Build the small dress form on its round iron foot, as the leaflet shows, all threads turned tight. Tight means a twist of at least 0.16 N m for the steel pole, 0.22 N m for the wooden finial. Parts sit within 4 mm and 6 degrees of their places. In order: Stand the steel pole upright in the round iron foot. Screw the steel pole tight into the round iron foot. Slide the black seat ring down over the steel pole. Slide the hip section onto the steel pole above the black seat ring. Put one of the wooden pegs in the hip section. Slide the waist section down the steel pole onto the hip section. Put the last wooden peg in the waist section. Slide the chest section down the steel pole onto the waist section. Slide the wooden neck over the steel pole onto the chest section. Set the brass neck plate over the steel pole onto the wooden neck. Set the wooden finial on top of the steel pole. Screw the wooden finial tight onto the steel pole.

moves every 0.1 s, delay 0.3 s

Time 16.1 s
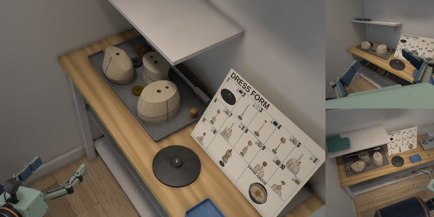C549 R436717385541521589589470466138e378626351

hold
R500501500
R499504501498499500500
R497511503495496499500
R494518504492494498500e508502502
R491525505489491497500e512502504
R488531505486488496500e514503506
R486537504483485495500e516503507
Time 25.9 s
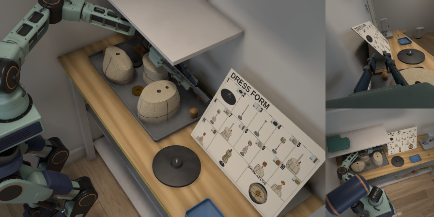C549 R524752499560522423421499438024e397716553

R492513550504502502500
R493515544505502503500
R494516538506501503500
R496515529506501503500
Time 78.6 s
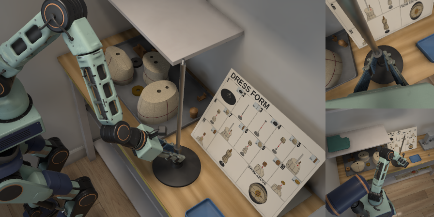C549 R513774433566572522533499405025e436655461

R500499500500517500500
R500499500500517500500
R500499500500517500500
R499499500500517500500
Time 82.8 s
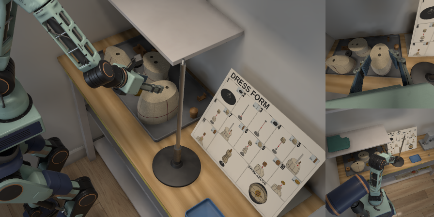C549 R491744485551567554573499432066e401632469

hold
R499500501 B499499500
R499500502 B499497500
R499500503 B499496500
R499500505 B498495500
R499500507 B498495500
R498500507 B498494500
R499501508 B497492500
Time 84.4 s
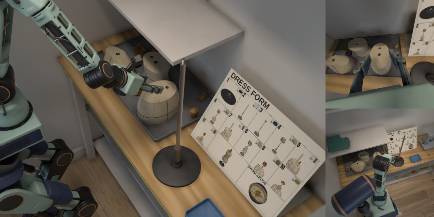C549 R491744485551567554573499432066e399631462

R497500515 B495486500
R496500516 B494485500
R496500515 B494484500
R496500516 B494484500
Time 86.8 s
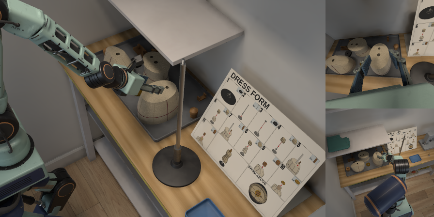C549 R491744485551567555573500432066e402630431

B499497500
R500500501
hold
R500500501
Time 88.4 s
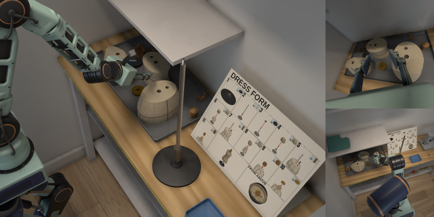C549 R479749512540558571578519440066e409634439

R484505550506496504500
R486505550504497503500
R489506551500497502500
R492508549495496502500
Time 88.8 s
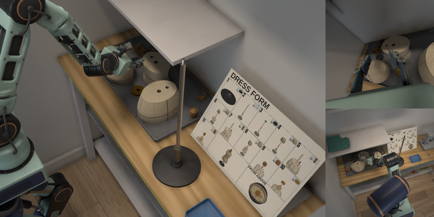C549 R471752533532551579579531448066e414639449

R497512543489497501500
R500517536484498499500
R503520527483501496500
R506522521484504494500e480515534
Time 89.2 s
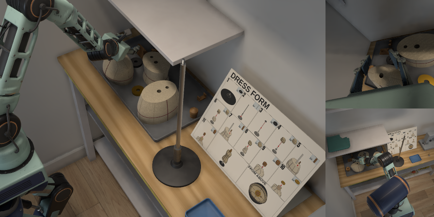C549 R466755555526555579581533451066e416645459

R505522516486506493500e465518541
R505519512490508492500
R504513508494507492500
R503508505496506493500
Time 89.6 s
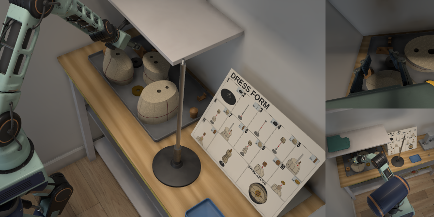C549 R467764567531571563581516443066e414651470

R503503502
hold
hold
hold
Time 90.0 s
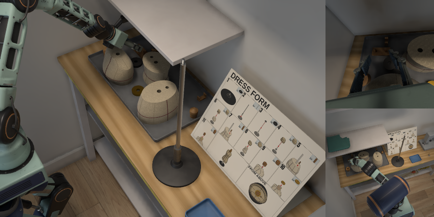C549 R468770571543573554576503435066e398658484

hold
Re493502504
hold
Re492503504
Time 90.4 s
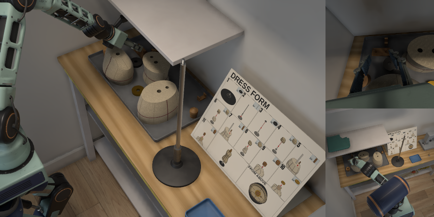C549 R468770571544572554576503435066e396659485

hold
Re488505506
Re483507508
Re481509509
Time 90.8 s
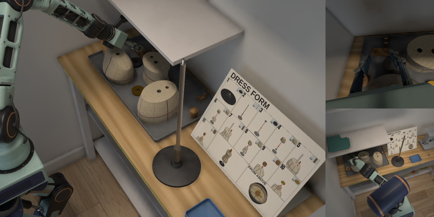C549 R468770571544572554576503435066e394660487

R501500500e478512510
Re474516512
R500500500e470521514
Re468525515
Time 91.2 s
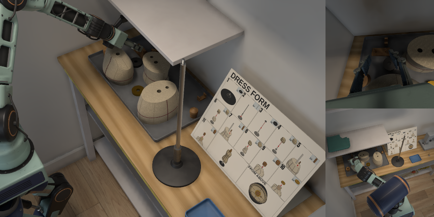C549 R468770571544572554576503435066e388662489

R500499500500501499500e467530515
Re468535514
Re470540514
R501500500e472545513
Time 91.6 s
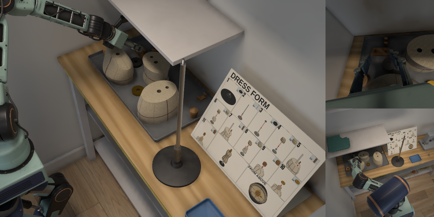C549 R468770570543572554576503435066e376671495

Re476548511
R500500501e482544508
R500499501e492524504
Re497508501
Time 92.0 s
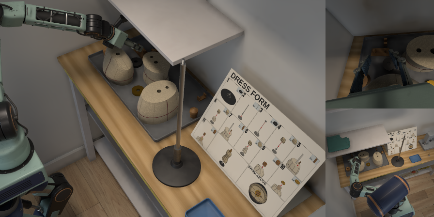C549 R468770570544572553575503434066e363688501

hold
hold
R500501500
R501505497497502501500
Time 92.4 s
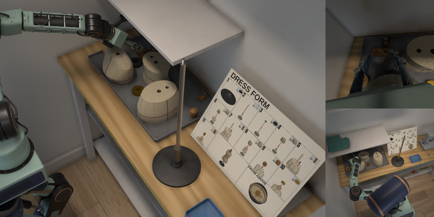C549 R468770571544572553575503434066e358699503

R503509495494504503500
R504513493492506505500
R503515492491507507500
R503516492491507508500
R504516492491507508500
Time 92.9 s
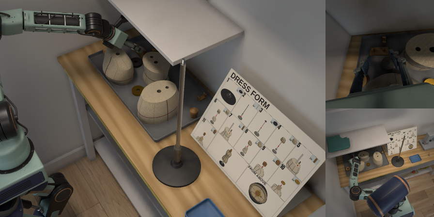C549 R469772569544575549573501432066e359699503

R505516494492506509500e521512506
R504515496493506510500
R503514498494505510500
R503511500496503508500
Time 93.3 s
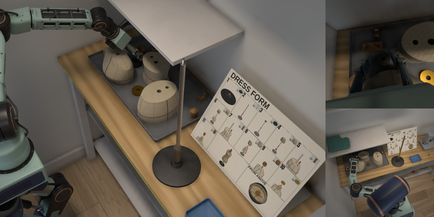C549 R470779566540586533566499425066e366701505

R503509501496502506500
R502507501497501505500
R501504501498500503500
hold
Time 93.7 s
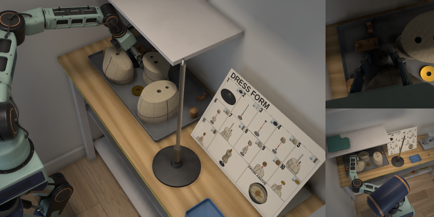C549 R472784565530593523560500420066e376705507

hold
R500499500501500500460
R500500500501500500460
R500500500500500500460
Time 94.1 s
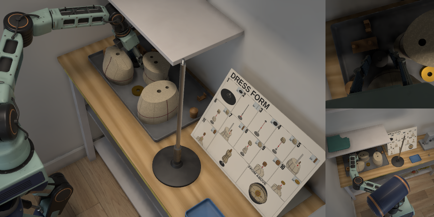C549 R473786566525595519560500420066e381706507

R500500500500500500460
R500500500500500500490
R500500500500500500490
R500500500500500500490
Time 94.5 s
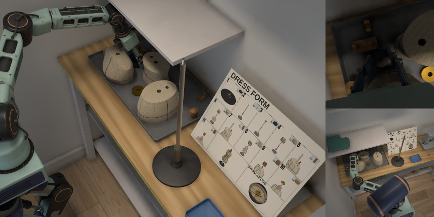C549 R473786566525595520560501420055e381706507

R499496500502499497500
R499491500504498494500
R497485501506496490500
R496482502507494487500e465492495
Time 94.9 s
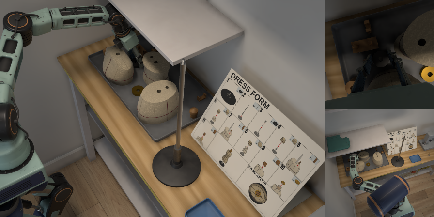C549 R473786566525595520560501420053e381706507

R494480505509493487500e467491494
R494480507510493489500e473489493
R495481508510492491500e480488493
R495482509510492492500
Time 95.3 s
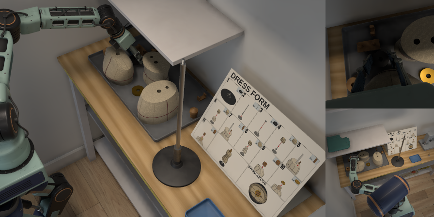C549 R471781566536588530564500423053e370702506

R496486507508494494500
R498491505506496496500
R499496503
R499499501501499500500
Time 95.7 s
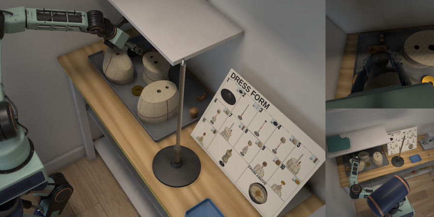C549 R469772569544576547573501431053e360697503

hold
hold
hold
hold
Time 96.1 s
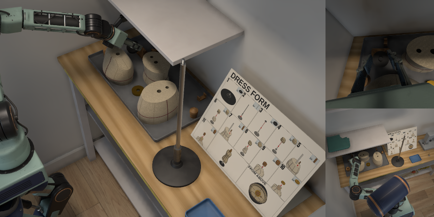C549 R468770571544572553575502434053e359696502

hold
R500500501
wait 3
R501495497503502498500
R502489493506505495500
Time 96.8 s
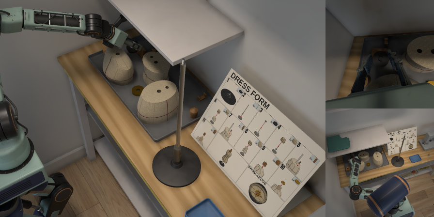C549 R468770571544572553575502434053e359696502

R502483489508508492500
R502479486510509491500e469513492
R503476481511509490500e466521491
R504474476511508489500e469527491
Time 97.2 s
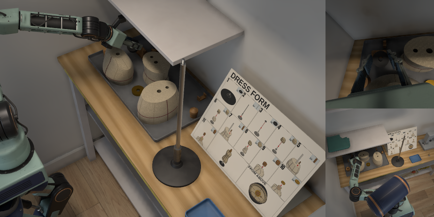C549 R469767569550567555572503431053e356696501

R505473467510505491500e472527491
R504473459507502493500e481524493
R501474454503498497500
R497477453498495501500
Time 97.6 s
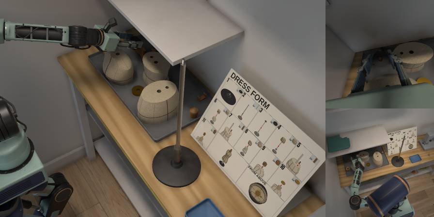C549 R470756559565549557564505423053e342704497

R495478453494494505500e507465498
R494478454491495507500e511453495
R494476453490496509500e513449493
R495474453490498509500e513452490
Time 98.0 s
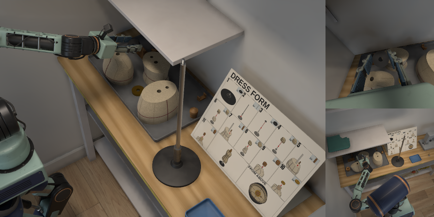C549 R470745539565546561567505426053e337706495

R498472454491500508500e512456488
R500470456492502508500e511463488
R503468457493504507500e512470490
R506466459493506506500e513476492
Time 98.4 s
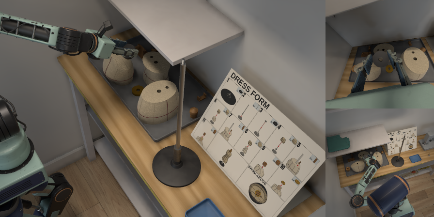C549 R468734519556561557570503428053e342687492

R509465461494507506500e514481495
R511464461495509505500
R513463462496510504500
R514462463496510504500
